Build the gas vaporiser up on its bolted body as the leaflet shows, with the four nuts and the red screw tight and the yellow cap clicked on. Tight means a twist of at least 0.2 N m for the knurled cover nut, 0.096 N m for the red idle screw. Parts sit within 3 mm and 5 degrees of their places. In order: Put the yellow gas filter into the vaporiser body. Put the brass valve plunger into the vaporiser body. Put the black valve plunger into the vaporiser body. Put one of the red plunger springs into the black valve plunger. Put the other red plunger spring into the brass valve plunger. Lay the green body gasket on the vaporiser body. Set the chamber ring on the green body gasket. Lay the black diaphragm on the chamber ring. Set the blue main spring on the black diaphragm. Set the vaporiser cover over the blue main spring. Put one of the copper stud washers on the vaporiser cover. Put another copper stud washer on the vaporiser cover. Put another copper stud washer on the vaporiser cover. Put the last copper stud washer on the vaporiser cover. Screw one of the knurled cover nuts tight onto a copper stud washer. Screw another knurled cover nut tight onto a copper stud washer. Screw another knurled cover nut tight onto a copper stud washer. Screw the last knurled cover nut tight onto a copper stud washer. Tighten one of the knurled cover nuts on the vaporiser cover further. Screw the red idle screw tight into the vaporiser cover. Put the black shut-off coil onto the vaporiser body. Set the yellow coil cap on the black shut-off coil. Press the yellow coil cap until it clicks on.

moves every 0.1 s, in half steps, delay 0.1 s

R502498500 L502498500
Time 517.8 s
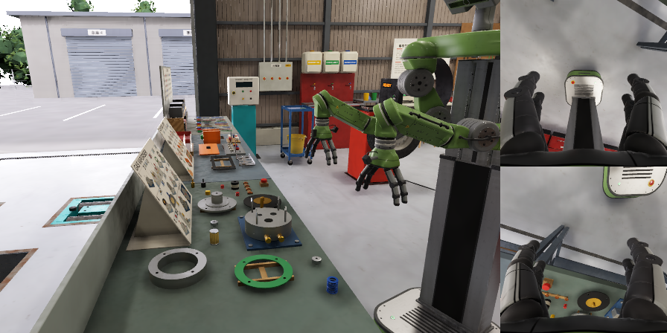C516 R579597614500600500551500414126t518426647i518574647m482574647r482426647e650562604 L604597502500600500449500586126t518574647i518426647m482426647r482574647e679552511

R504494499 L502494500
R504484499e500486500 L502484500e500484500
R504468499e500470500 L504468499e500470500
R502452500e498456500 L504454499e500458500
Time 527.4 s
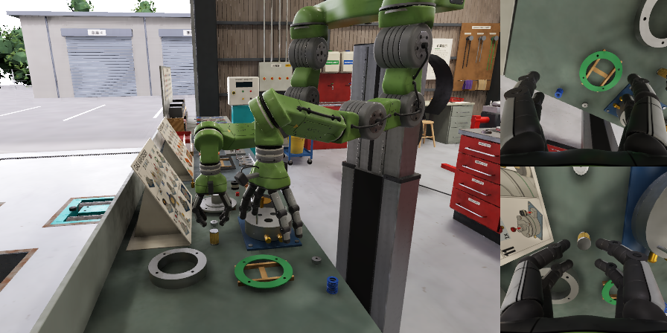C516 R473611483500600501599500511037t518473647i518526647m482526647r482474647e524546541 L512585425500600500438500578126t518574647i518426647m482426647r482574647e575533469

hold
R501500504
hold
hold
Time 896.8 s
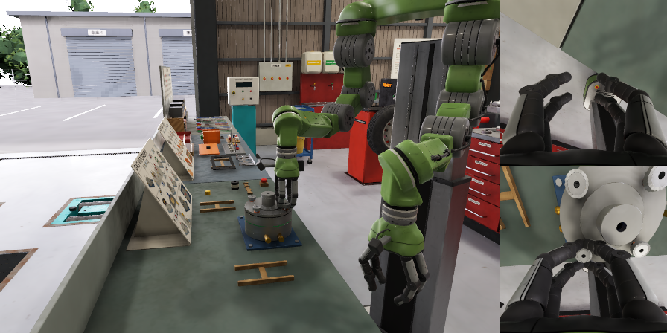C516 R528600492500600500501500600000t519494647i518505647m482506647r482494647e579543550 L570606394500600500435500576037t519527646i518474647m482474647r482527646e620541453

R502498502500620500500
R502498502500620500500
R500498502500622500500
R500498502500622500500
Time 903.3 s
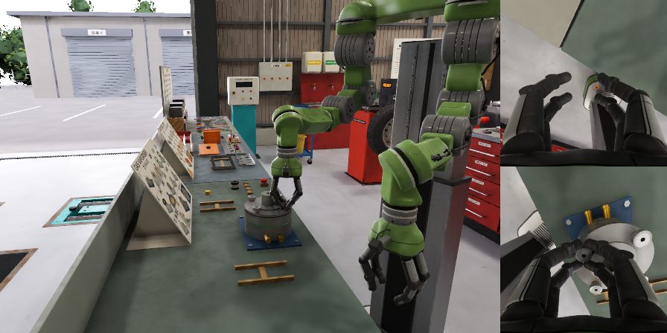C516 R528600492500600501401500511000t519492647i518508647m482506646r482491647e579536549 L571606394500600500435500576037t519527646i518474647m482474647r482527646e620541453

R503502504498510498500t500504498i500494497m500495498r500507497
R503502504498548500500t500508495i500487493m500487493r500514493
R501500504500592500500t500514493i500479489m500479489r500522489
R500500502500614500500
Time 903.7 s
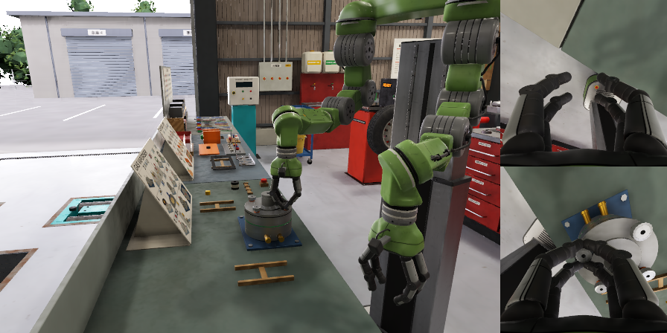C516 R528601492500600500405500532000t519494646i518505646m482505646r482494646e579536550 L570606394500600500435500576037t519527646i518474647m482474647r482527646e620541453

R500498502500618500500m500483491r500517491
R502498502500618500500
R502498502500620500500m500482490
R502498502500620500500
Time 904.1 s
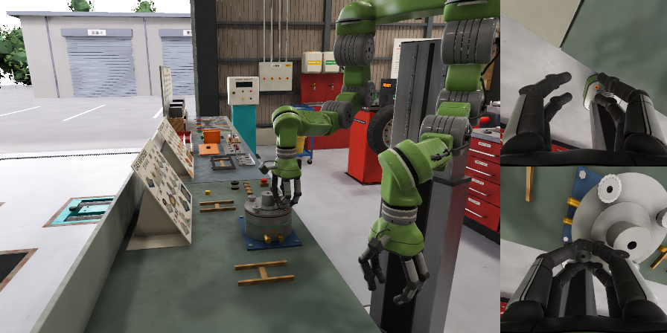C516 R528601492500600500470500595000t519495646i518502645m482504646r482496646e579541550 L570606394500600500435500576037t519527646i518474647m482474647r482527646e620541453

R502498502498618500500
R502498502500618502500i500485492
R500498502500618502500e497508496
R500498502500618500500
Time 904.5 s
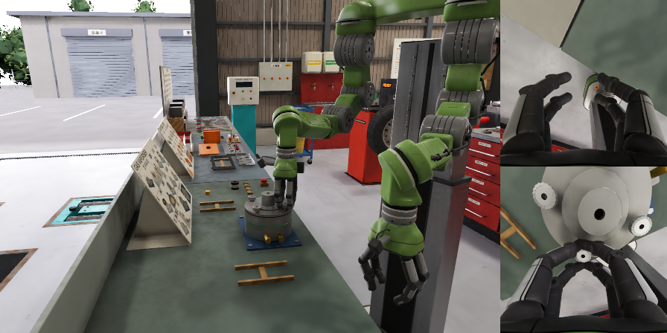C516 R528601492500600500542500591000t519495646i518502645m482504646r482497645e579544550 L570606394500600500435500576037t519527646i518474647m482474647r482527646e620541453

R500498502500618500500
R500498502500620500500
R500498502500618500500
R500498502500618500500m500481490
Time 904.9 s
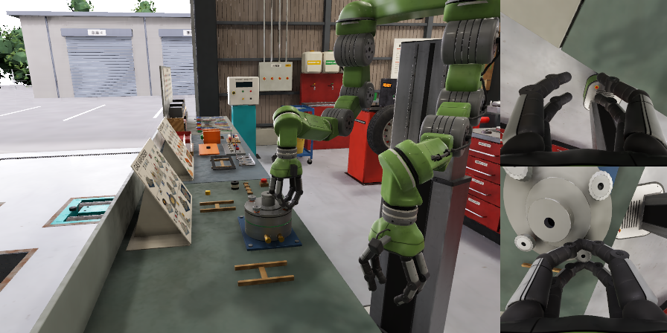C516 R528601492500600500596500529000t519495646i518502645m482504646r482497645e579547550 L571606394500600500435500576037t519527646i518474647m482474647r482527646e620541453

R500498502500618500500
R500498502500618500500r500517491
R500498502500620500500
R501498504500618500500
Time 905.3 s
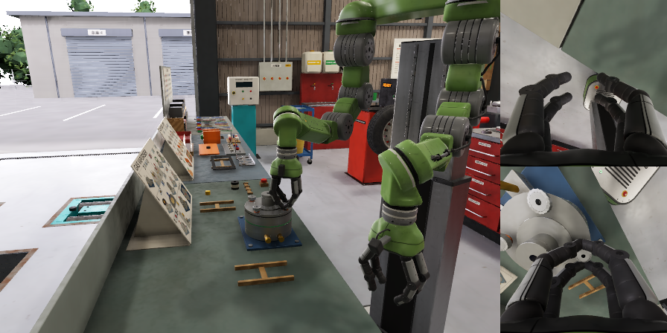C516 R528601492500600500579500439000t519495646i518502645m482504646r482497645e579551549 L570606394500600500435500576037t519527646i518474647m482474647r482527646e620541453

R501498504500618500500
R501498504500618500500i500484491
R501498504500618500500t499512494
R501498504500618500500
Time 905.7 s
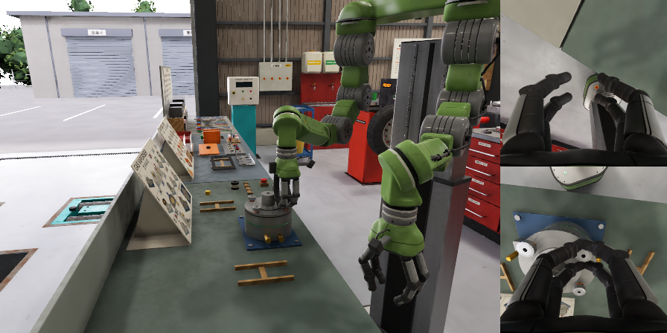C516 R528601492500600500518500402000t519495646i518502645m482505646r482497645e578553549 L570606394500600500435500576037t519527646i518474647m482474647r482527646e620541453

R501498504500618500500
R502498502500620500500t500513493m500480489
R500498502500620500500e497506496
R501498504500618500500
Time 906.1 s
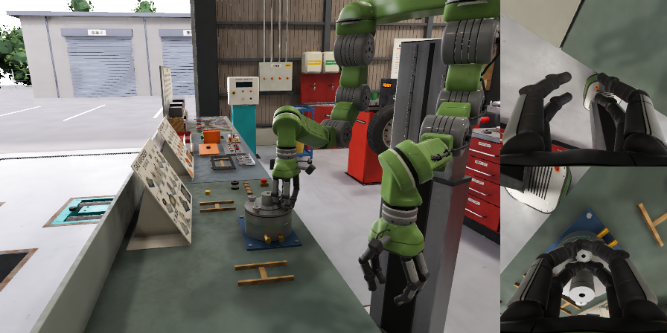C516 R528601492500600501438501421000t519495646i518502645m482505647r482498645e578556548 L570606394500600500435500576037t519527646i518474647m482474647r482527646e620541453

R503498504500612500500
R503498504500590500500
R500498502498564500500
R503498504498548500500
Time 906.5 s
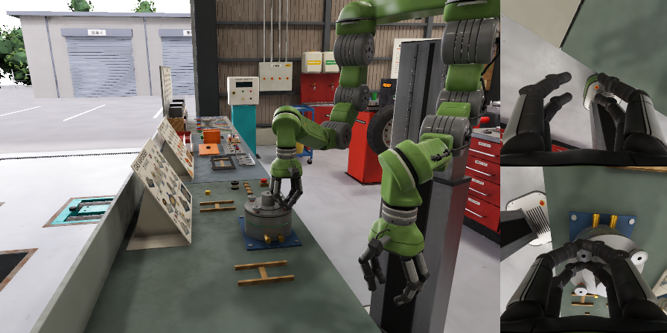C516 R528601492501600500402501481000t519495646i518502645m482505647r482497645e577558548 L570606394500600500435500576037t519527646i518474647m482474647r482527646e620541453

R503498504500544500500t499509496i500489495m500485493r500511495
R500498502500542500500
R500498502500530500500t499510495i500487493m500482491r500514493
R500498502500514500500t500509495i500489494m500485492r500511494
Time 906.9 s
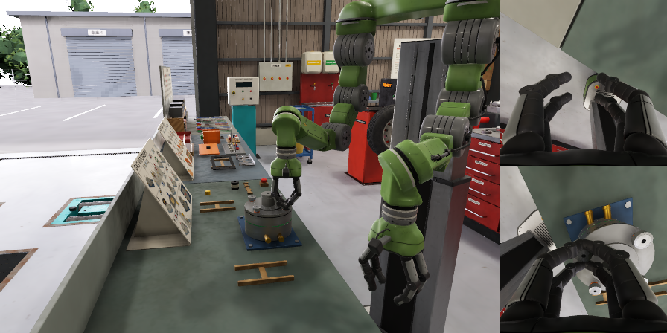C516 R528601492500600500401500512000t519495646i518503645m482505647r482497646e577559547 L570606394500600500435500576037t519527646i518474647m482474647r482527646e620541453

R501498504500504500500
Rr500512494
R502498502t499509496
Ri500489495
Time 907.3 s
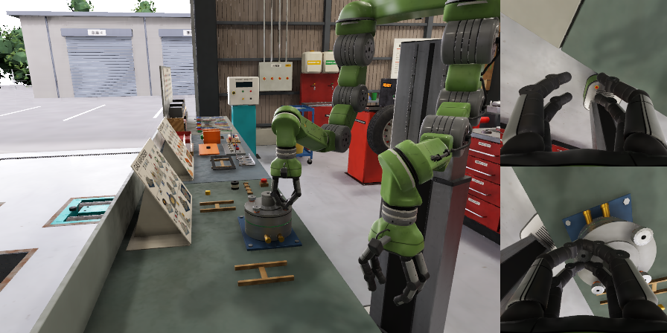C516 R528601492500600500401500515000t519496646i518502645m482504647r482497646e577561547 L570606394500600500435500576037t519527646i518474647m482474647r482527646e620541453

hold
Rt500509496
R500496502t500507496i500491495m500488494r500510495
R501492504t500501498i500498498m500496497r500502498
R502490502500472500500t500495500i500506501m500504500r500494501
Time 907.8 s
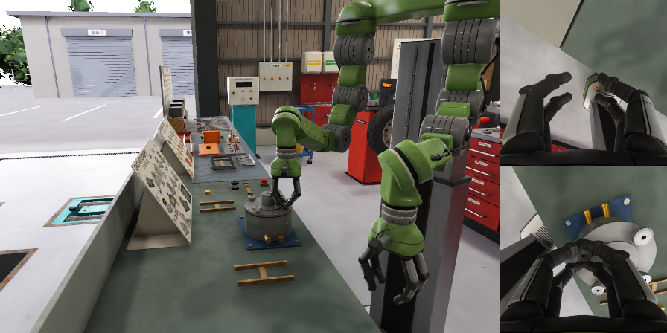C516 R528600492500600500401500515000t519495646i518503645m482505646r482497646e577561547 L570606394500600500435500576037t519527646i518474647m482474647r482527646e620541453

R502486502500426500500t500493501i500509502m500507500r500492501
R502482502498394500500t499492501i500509501m500508501r500492501
R501484504498384500500t499497501i500506501m500507501r500494501
R501492504500384500500i500502500m500502500r500498500
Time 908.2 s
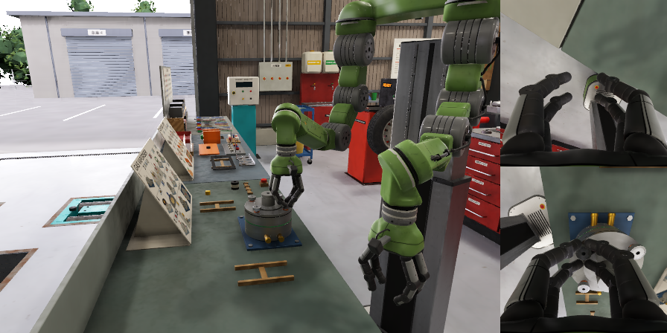C516 R528598492500600500404500472005t519489646i518510646m482510646r482490646e577559547 L570606394500600500435500576037t519527646i518474647m482474647r482527646e620541453

R500498502502384500500t500501500
R500500500500384500500i500499500m500499500r500501500
R500498502500384500500
R503498504500384500500
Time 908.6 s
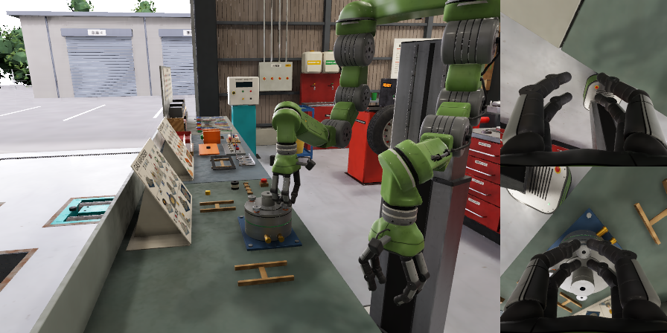C516 R528597492500600500456500410007t518489647i518512647m482512646r482488647e577556547 L570606394500600500435500576037t519527646i518474647m482474647r482527646e620541453

R503498504500384500500
R502500502500384500500
R500498502500384500500
R500498502500384500500
